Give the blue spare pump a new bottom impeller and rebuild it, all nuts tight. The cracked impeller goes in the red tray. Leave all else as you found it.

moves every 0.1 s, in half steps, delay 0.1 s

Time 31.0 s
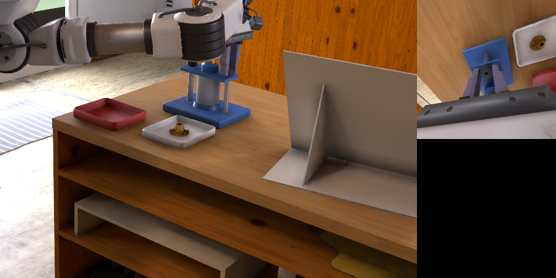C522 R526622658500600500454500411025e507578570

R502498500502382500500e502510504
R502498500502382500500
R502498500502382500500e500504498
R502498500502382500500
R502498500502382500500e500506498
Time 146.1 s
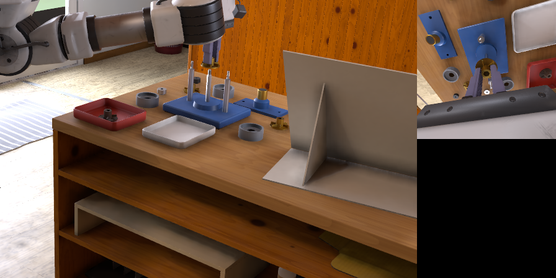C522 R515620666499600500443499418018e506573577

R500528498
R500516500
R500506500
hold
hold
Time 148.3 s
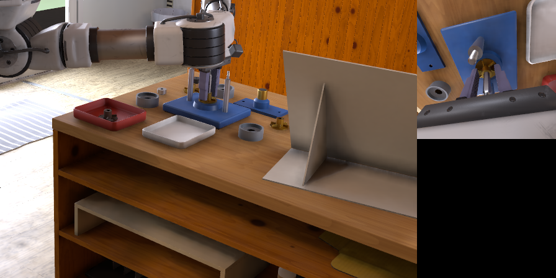C522 R515641666499600500443500418032e507582575

R500440500
R500418500e494452502
R500402500
R504402494498500500540
R521426475
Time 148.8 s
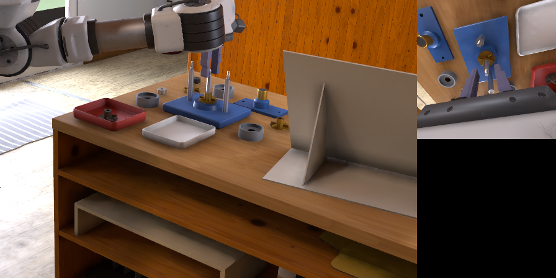C522 R515621666500600501443500418032e506572576

R539454451500500500500e495478460
R556484430e496492440
R565510418500502500500e496510430
R565534416e496524430
R562550422500502500500e496528438
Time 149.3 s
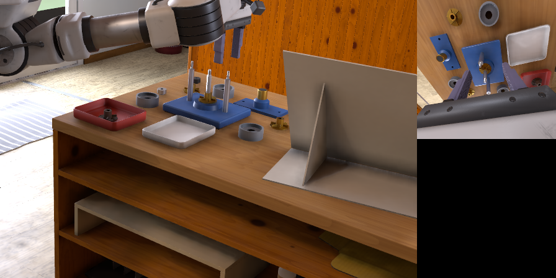C522 R528614649500600500442500418072e505572561

R554568432
R546580441
R533588457500502500500
R523586473500504498500e499536480
R510566486e500524492
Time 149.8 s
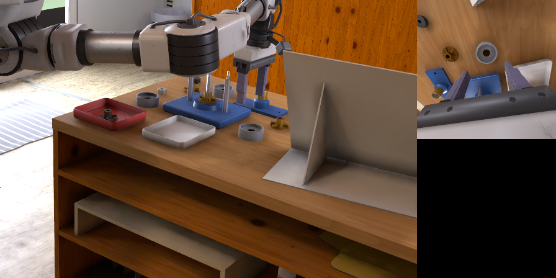C522 R540635633499600501441500419072e504583550

R502538494
R500518498
hold
hold
hold
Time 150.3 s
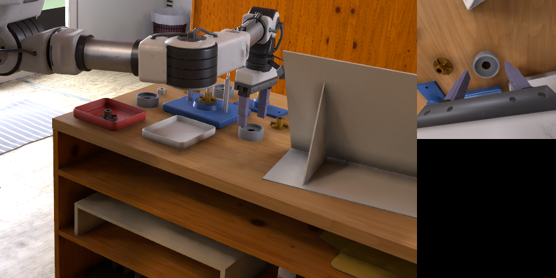C522 R541642632500600500440500420072e504586549

R500508500
R502518500
R502530502
R500538502
R500534500
R500520498500500500474
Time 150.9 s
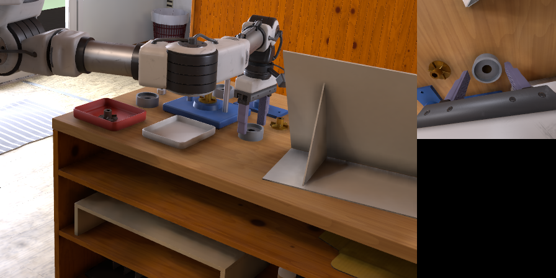C522 R541650632500600500440500420072e504590549

R500510500
hold
R500502500
hold
hold
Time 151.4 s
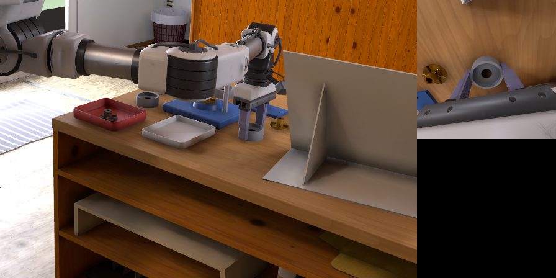C522 R542652632500600500440500420058e504591549

hold
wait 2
R500486500
R500464502e500474502
R496432504e502458508
R492408510e500452508
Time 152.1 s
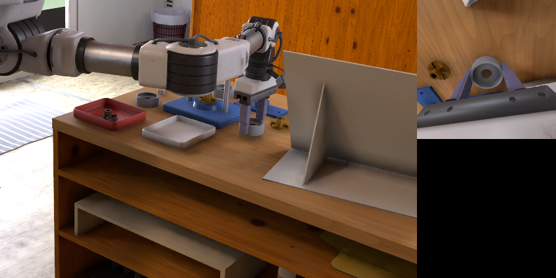C522 R541644633500600500440500420058e504586550

R481396523e501448520
R471394539e503446534
R456406557e505450548
R446424568e504458556
R438448580e504466564
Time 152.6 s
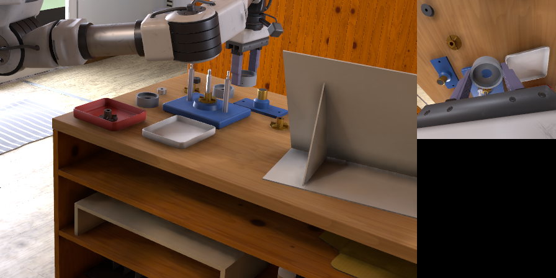C522 R532618645500600500440500420058e505573559

R431466588
R433488586
R442506574e504500566
R461516549500500502500e501498544
R481518523e501506522
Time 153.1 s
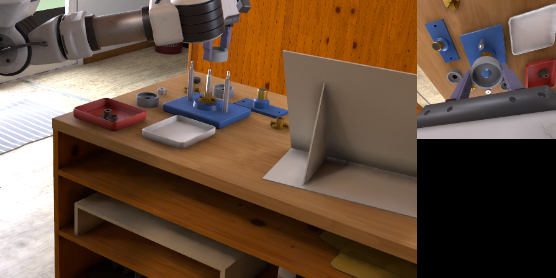C522 R516615665500600500440500420058e505570576

R494512508500500500500e502508506
hold
hold
hold
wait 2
R500512500
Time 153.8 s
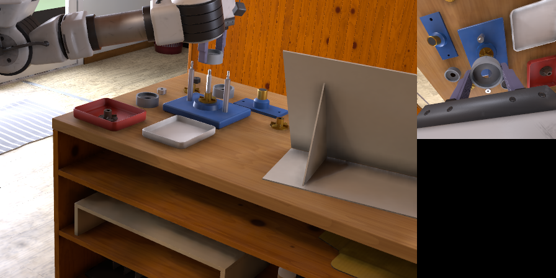C522 R515617666500600500440500420058e506571577

R500528500
R500552500
R500568498e506534494
R500576500e504532492
R500574500e504534496
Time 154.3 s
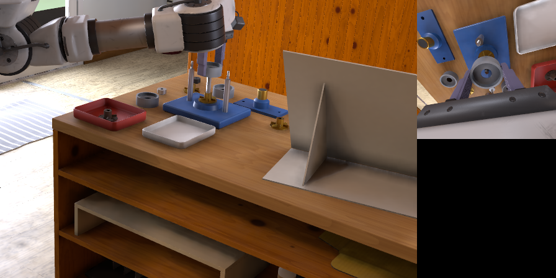C522 R515629666500600500440500420058e507578576

R500560500e504532498
R498544500e502520496
R498530500
R500520500
R500512500
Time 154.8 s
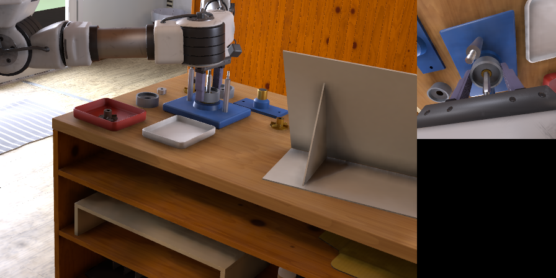C522 R515642666500600500440500420058e508583576

hold
hold
R500502500500500500514
hold
hold
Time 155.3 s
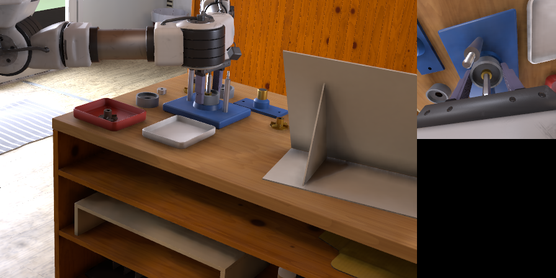C522 R515643666500600500440501420058e508584575

hold
hold
hold
R500492500
R500478500
R502454500
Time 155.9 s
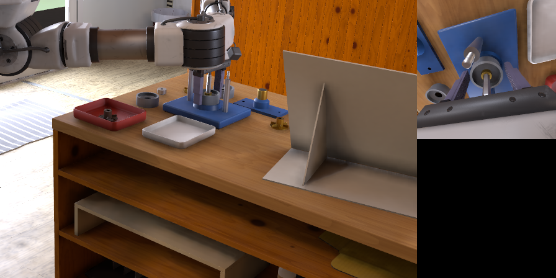C522 R515643666500600500440500420072e508584576

R502424500e496462502
R500404500e494450506
R500394500e492446508
R512406494500500500460e492456504
R534434487e494470500
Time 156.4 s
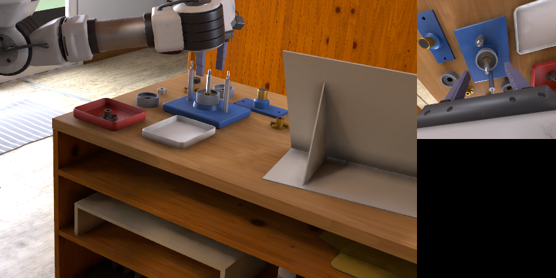C522 R515619666500600500440500420072e506571576

R563474480e496486492
R585510473
R595540469
R595556469
R593564469
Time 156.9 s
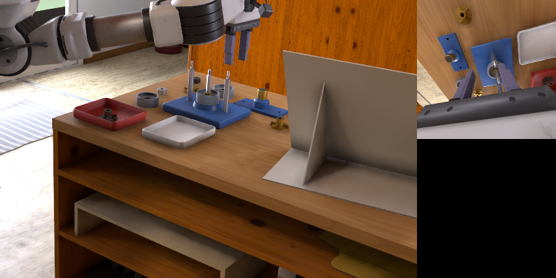C522 R535618659500600500440500420035e506574574

R589570471e506534502
R583574474e504534506
R573574478e504538510
R555564482e504534510
R532548491e502522508
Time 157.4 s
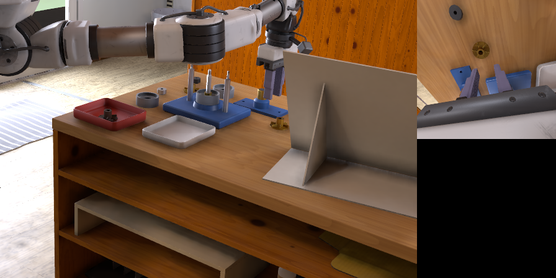C522 R557637652499600500440500420032e508584576

R514528496
hold
hold
R500500500
hold
R500508500500502502500
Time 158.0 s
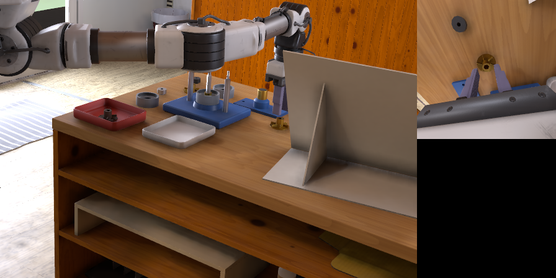C522 R560642651500600500440500420032e508586577

R500520500
R500530500500502500500
R500532500
R500524500500500500468
R500512500
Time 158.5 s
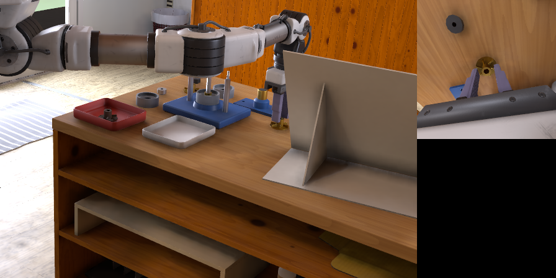C522 R560649651500600500439500421032e508589577

R500504500
hold
hold
hold
hold
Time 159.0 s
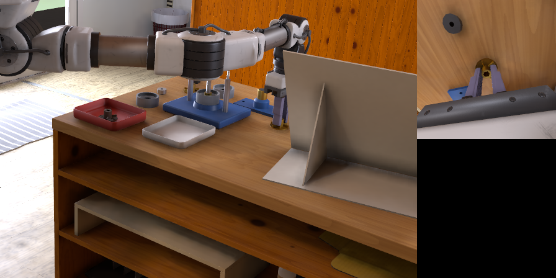C522 R560650651500600500439500420018e508590577

hold
R500482500
R498462502
R488430504e498460496
R474404509e496444496
R454394515e494444492
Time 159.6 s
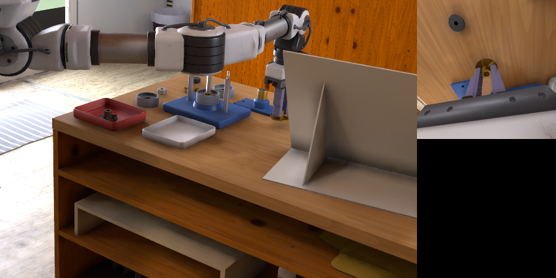C522 R558639651500600500439500421018e507582576

R433400522e494450494
R419412528e492454494
R407424531e492458498
R397440535e492466500
R391454537500498500500e494474506
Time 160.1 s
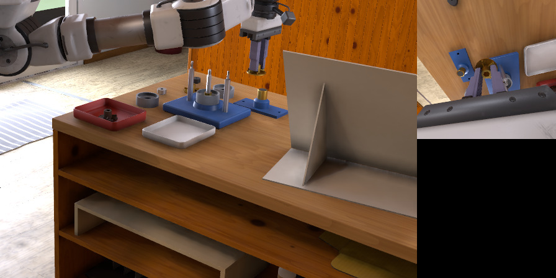C522 R538614659500600500439500421018e506570575

R393480535e496484508
R407504531
R441520520
R476526509
R494518502500500502500
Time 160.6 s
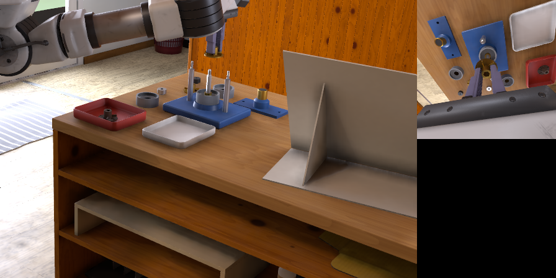C522 R515613666500600500440500420018e505569577

hold
R500502500
hold
hold
hold
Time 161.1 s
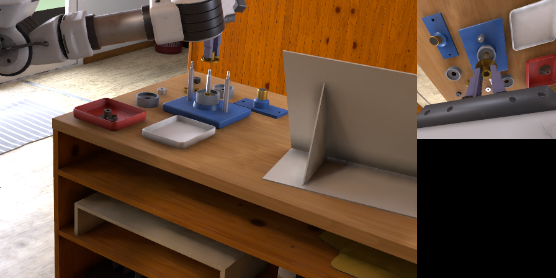C522 R515615666500600500440500420018e506570577

R500510500500502500500
R500524500500504500500
R500534500
R500536500e502510496
R500534500
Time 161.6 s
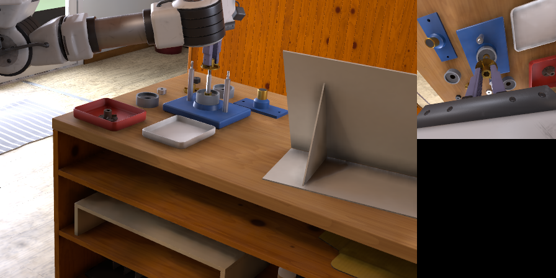C522 R515620666500600500439500421018e506572577

R500528500
R500516500
hold
hold
R500512500
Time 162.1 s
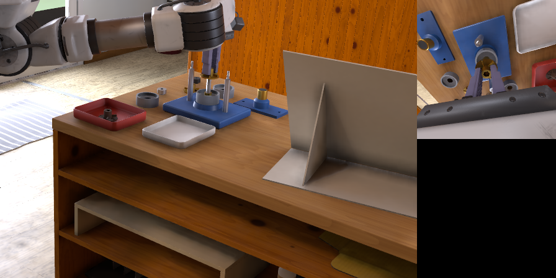C522 R515625666499600500439500421018e506575576

R500524500
R500538500
R500542500
R500532500
R500518500500500500514
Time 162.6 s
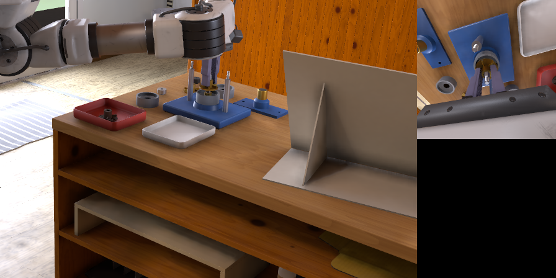C522 R515634666500600500439500421018e507580576

R500508500
R500504500
hold
hold
hold
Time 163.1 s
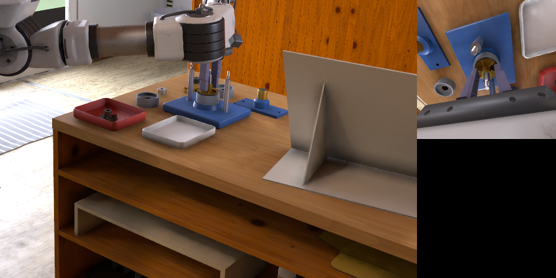C522 R515635666500600500439500421032e507580576

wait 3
R500486500e498484498
R500466500
R500434500
R502414502
R506412514e491456522
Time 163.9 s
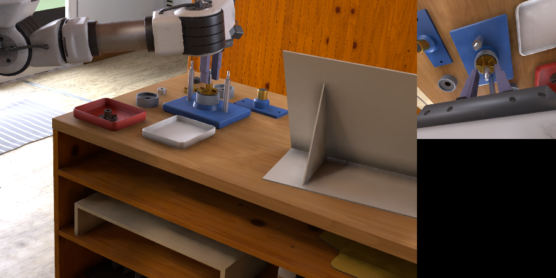C522 R515625666500600500439500421032e506574576

R509428534500500500540e489458540
R518460569
R527492597
R531524607
R529548603500498500500
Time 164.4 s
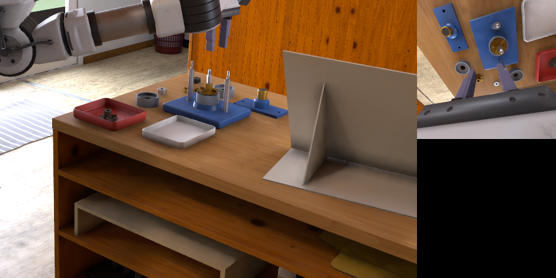C522 R520613683499600500439500421058e503570598

R525568593e473536601
R524584581e469538585
R518594561
R511594538
R505574520
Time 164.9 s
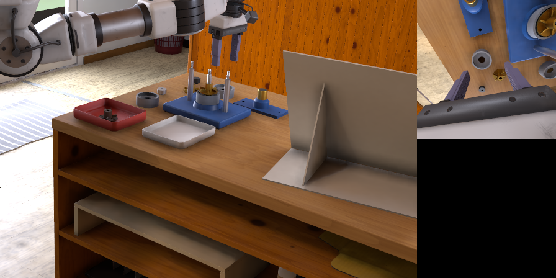C522 R525633704499600500440499420072e496582619

R504548508502498498500
R502524502
hold
hold
hold
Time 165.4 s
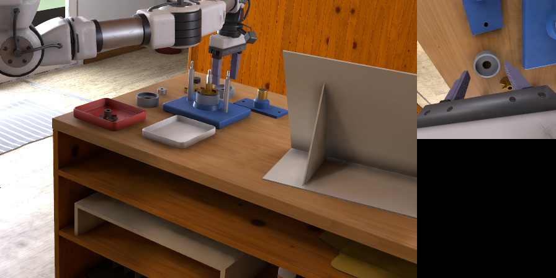C522 R526642706500600500440500420072e496586620

R500508498
R500518498
R500532500
R500538502e500512506
R500534500
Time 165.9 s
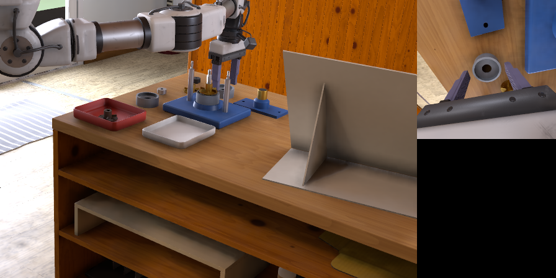C522 R526648705500600500440500420072e496588620

R500522498500500500474
R500512500
hold
hold
hold
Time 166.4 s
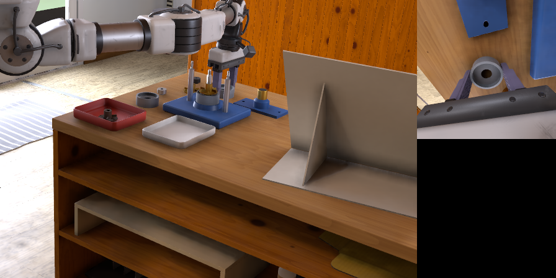C522 R526651705500600500440500420058e496590620

hold
hold
R500500500
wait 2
R500486500
R500468498
R498438492
R495416482
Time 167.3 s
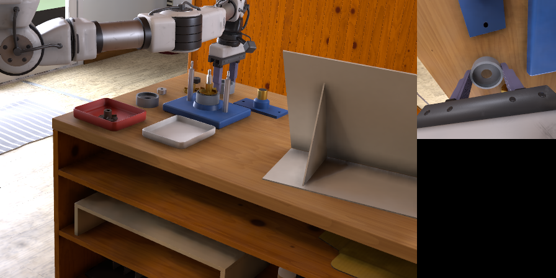C522 R526644705500600501440500420058e496586619

R489404464498500500500e515448462
R486406446e520442443
R482414429e524450423
R476426417e525458411
R473440405e523468403
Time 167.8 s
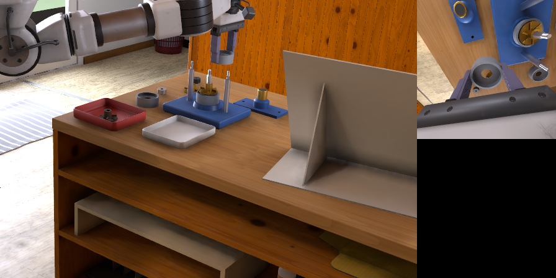C522 R521620689501600500440501420058e502573601

R471454401e517474398
R473474405e511480402
R477492415e509496416
R486508446e506506444
R495518478
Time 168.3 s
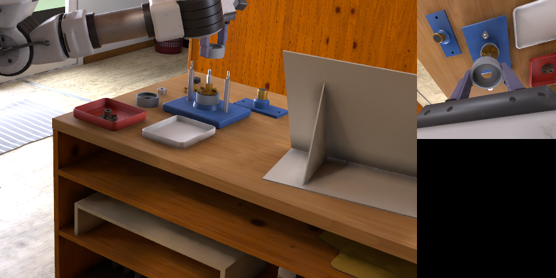C522 R515614667500600500440500420058e505569578

R498516496
hold
hold
hold
R500516500
R500534498
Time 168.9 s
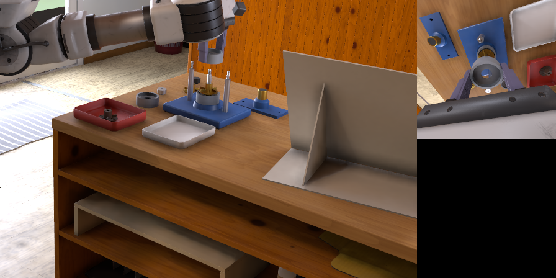C522 R515617666500600500440500420058e506571577

R500558498
R500572498e506534494
R498566500e504528496
R500552500e502518496
R500536500e502518498
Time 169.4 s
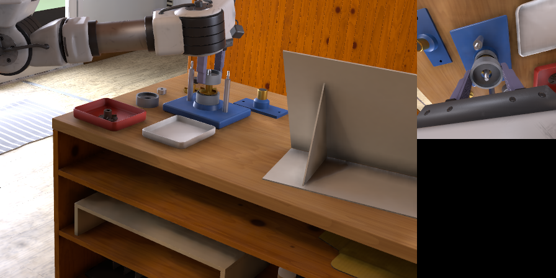C522 R515633666500600500440499420058e507578576

R500524500e502516500
R500514500e500504496
Re500500498
R500502500500500498500
hold
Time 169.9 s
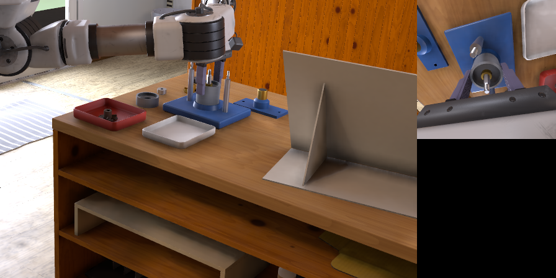C522 R515637666500600500440500420058e507580575

hold
R500502500500500500514
hold
hold
hold
hold
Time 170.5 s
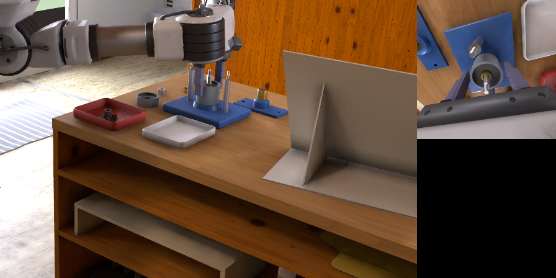C522 R515637666500600500440500420072e507580575

hold
R500498500
R500484500
R500462500
R500428500
R500402502e492448508
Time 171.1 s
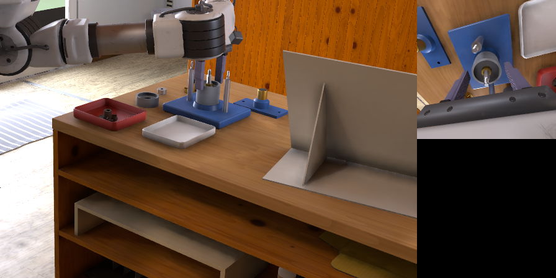C522 R515629666500600500440501420072e507577576

R498392510e488440516
R493402524500500500460e487448532
R486446554
R480494581
R475540595
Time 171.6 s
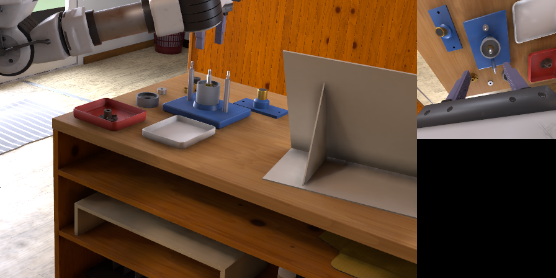C522 R512610677500600501440500420053e504567588

R475566597e487528594
R477582593500500500500e483534588
R479588587e482542581
R480592577e482550573
R482588565e480546561
